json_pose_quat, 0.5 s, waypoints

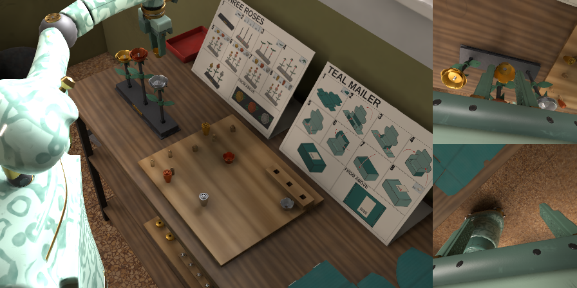R 521 -355 226, 0 0 -100, 0 -100 0, 110. L 344 706 209, 1 -1 -100, 47 -88 1, 33. Base. Camera 312 -566 1127, 11 67 -73, 99 -17 -1
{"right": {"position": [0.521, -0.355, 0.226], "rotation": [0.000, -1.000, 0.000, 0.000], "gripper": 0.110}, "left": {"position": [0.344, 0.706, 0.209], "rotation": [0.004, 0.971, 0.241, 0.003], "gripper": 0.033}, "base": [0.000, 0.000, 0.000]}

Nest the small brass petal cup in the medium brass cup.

{"left": {"position": [0.254, 0.772, 0.200], "rotation": [0.002, 0.929, 0.370, 0.002], "gripper": 0.000}}
